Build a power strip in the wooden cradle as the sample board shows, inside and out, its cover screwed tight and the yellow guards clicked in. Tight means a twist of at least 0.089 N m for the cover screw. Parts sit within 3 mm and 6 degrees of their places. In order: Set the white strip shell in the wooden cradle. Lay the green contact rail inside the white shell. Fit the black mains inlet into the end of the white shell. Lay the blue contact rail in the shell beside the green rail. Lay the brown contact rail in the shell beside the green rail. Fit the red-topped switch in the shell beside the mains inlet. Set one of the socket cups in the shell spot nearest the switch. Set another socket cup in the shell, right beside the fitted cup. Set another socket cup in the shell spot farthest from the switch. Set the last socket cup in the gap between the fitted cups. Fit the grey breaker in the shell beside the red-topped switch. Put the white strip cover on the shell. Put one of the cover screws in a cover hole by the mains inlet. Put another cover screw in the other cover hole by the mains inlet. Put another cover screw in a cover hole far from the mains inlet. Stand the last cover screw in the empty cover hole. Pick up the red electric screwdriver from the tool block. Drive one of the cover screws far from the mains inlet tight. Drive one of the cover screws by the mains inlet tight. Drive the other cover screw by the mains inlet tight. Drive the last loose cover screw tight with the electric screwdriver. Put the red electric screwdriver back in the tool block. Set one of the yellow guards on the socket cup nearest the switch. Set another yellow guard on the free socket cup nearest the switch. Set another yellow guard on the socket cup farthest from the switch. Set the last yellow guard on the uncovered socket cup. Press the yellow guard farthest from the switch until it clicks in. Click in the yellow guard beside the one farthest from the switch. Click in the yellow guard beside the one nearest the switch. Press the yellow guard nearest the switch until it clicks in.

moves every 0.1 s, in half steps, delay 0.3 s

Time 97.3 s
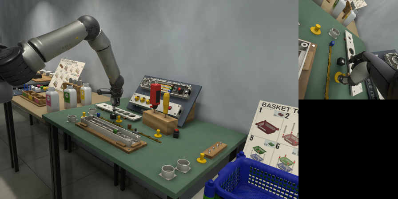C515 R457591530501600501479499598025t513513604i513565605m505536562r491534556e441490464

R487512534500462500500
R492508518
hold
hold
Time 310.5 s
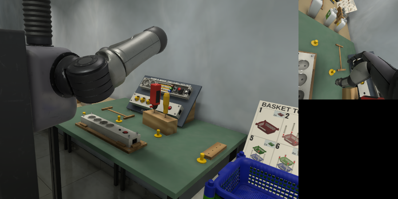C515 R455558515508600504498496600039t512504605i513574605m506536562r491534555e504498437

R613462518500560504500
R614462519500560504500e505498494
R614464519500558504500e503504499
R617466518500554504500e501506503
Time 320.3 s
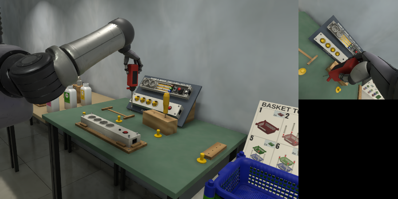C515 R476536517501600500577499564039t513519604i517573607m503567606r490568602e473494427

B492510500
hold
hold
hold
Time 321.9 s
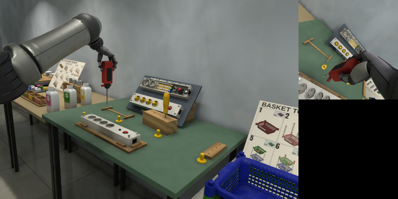C515 R446534516501600500577499564039t512519604i517573607m503567606r490568602e448492427

R475540502
R490520498
hold
hold
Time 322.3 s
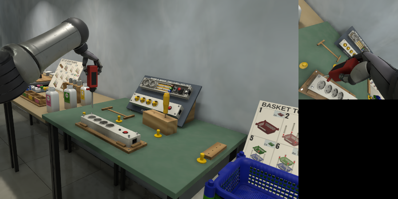C515 R429542519500600499577501564039t512519604i517573607m503567606r490568602e439496433

hold
hold
hold
hold
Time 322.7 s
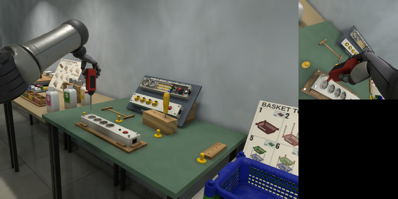C515 R428545519500600499577501564039t512519604i517573607m503567606r490568602e438496434

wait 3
R499496497
R499496497t500519495i500501500
hold
hold
R499498497
R501504498
R501510498503500499500
R500512500
R498512499
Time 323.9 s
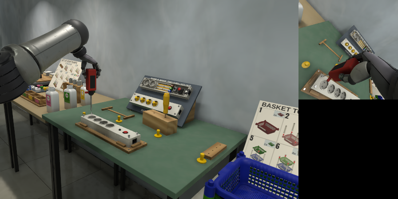C515 R428545519500600499577501564039t512519604i517574607m503567606r490568602e439496434

R499512497
R497512497
R499514497
R498514499
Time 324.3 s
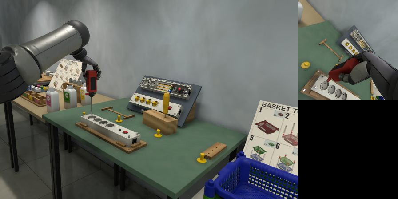C515 R428547519500600500577500564039t512519604i517574607m503567606r490568602e439497434

hold
hold
hold
hold
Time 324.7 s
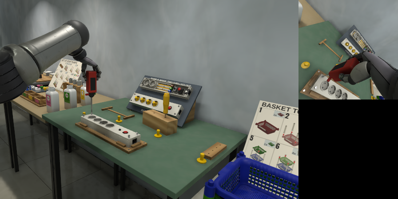C515 R428548519501600501577499564039t512519604i517574607m503567605r490568602e439497434

R498514499
hold
hold
hold
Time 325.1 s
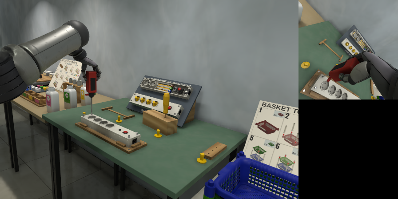C515 R428548519501600501577499564039t512519604i517574607m503567605r490568602e439497434

hold
hold
hold
hold
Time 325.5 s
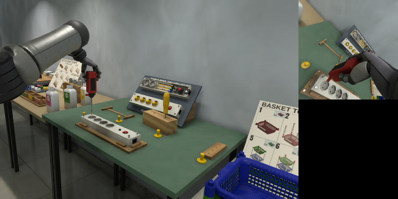C515 R428548519501600501577499564039t512519604i517574607m503567605r490568602e439497434

hold
Rt501529490i500491500m501482495r500498500
R497512501t504541480i500481499m501477493r500496499
Rt504542479
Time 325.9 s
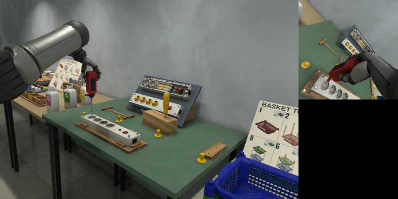C515 R428549519501600501577499564039t512519604i517574607m503567605r490568602e439497434

R498512499t504543478i500485498m500475492r500492499
R500512500
R500514500
hold
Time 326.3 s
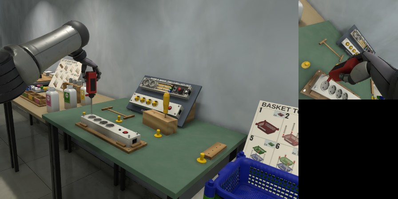C515 R428549519501600500577499564036t512519604i517569607m504567605r490567602e439498434

hold
hold
R500514500
hold
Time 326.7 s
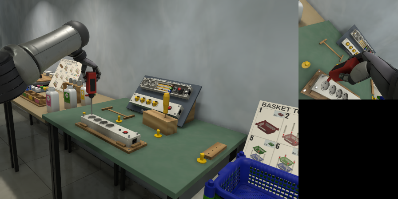C515 R428549519501600501577499564035t513520604i517568607m503567605r489566602e439498434

hold
hold
R498514499r501494499
hold
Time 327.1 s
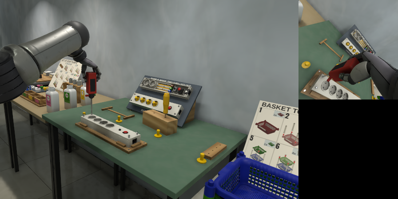C515 R428549519501600501577499564035t513520604i517568607m503567605r489566602e439498434

hold
R500514500
hold
hold
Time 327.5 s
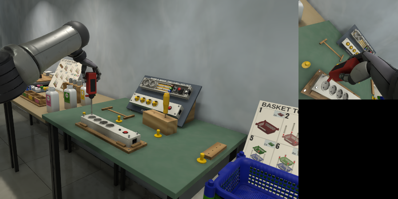C515 R428550519501600501576499564036t512519604i517568607m503567605r490567602e439498434

Rt510543478i499488499
Rt514543478
R503514497t519544478r499490499
Rt523544477i499492499r498489499
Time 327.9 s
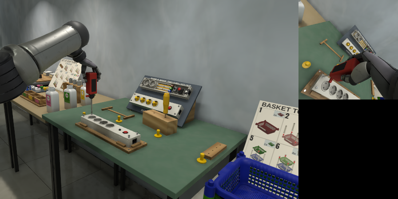C515 R427550519501600501576499565035t506519604i518567607m504568606r490570602e439498434

hold
Rt524545476i498492498
hold
hold
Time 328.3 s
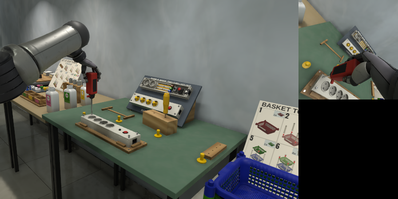C515 R427550519501600501575498566034t499519603i518564607m505568606r491573602e440498434

hold
R501510498497490501500t523545475r497489499
R501506498497474501500
R499502497499460502500
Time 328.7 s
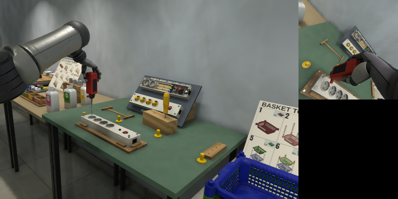C515 R428550519501600501575498566035t501519603i518565606m505568606r491572602e440498434

R499500497499456502500
R498498499499454502500
R496498498499454502500t516544474i499487498e540510481
R496498498499454502500
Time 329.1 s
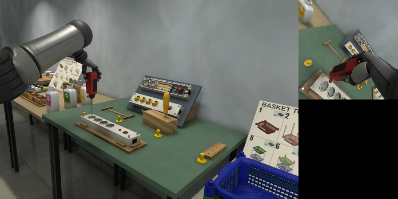C515 R428550519501600500565499576035t506519604i517566606m504568606r489571602e443497432

R496498498502458501500t510543476r500493499
R496498498502472501500t506542477r500497500
Ri500484499r500502501
Rt501541478r500505501
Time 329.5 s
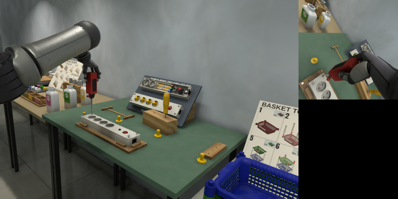C515 R428549518500600500541500591035t518520604i516569606m503567606r488566601e450498428

Rt499541478r501503500
Rr501497500
Rt498541478r501492499
R498498499500500500500
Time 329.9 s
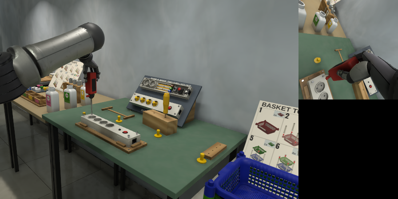C515 R428550518500600500528500596034t522521604i515570606m502566606r488566602e453499427

R498496499500498500500t498541478r500503500
R498494499500496500500
R498490499500496500500t497541478i501484498
R498488499500496500500t497541478r500498500
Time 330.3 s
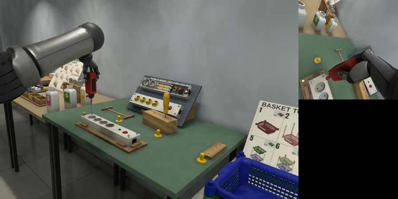C515 R428549518500600500529500596034t521521604i515569607m502565606r489563602e453499427

R496486498502496501500t497541478r501494499
R497488497t497541478r501496500
R497490497i502484499r500502500
hold
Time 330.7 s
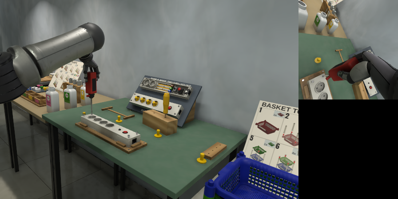C515 R428549519500600500526500596034t519521604i515569606m502566606r489566602e453499427

Rt497542477m502476491r500501500
Rt498541478r500493499
hold
R500494496t500539481i501487499m501479494
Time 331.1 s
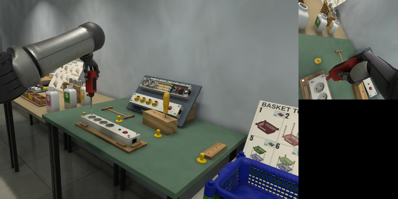C515 R428548518499600500525500597035t517520604i516570607m502567606r489567602e453498426

R514484484t499534485i501492499m501482495r501494499
R532474468t498530488i501495499m501483495r501495499
R559472443t497527490i501498500m501481495e555486446
R581474423t497525491i501499500m501480494e572490423
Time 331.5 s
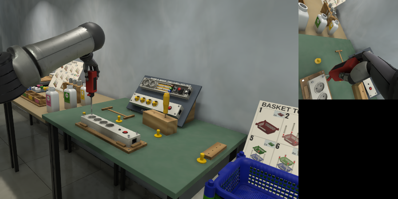C515 R428548518499600500525500597036t513520604i517569607m503567606r489567602e453498426

R599482409499500497500t497523492i501499500r500495500e581496405
R604488402t498522493i501500500m501481495r500496500e578504397
R605494400i500501500
R605494400t499521494
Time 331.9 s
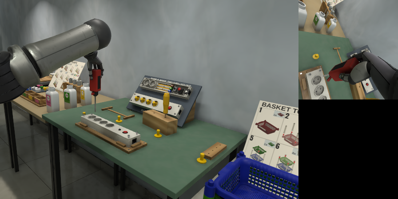C515 R436544511499600501525500597037t512519604i518570607m504568606r490567602e461496418

R605496400m500482495
R605496400t499521494i499496500m500484495r500497499e549530388
R605496400498500499500t500521494e539534390
R605496400e531540393
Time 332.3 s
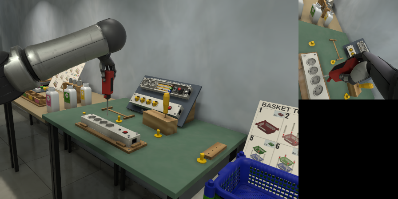C515 R455543495500600500525500597038t511519604i518571607m504567606r490568602e474497400

R601498403i500499500e522542398
R597500408
R580502425
R560506441
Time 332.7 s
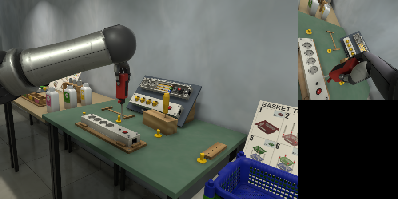C515 R473543478500600500525500597037t511518604i517569607m503567606r489568602e481503381

R535504467
R514500484
hold
R498496499
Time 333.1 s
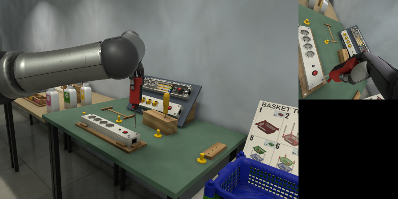C515 R488544464500600500525500597037t511518604i518569607m503567606r489567602e483509368

hold
hold
Rt501520494
hold
hold
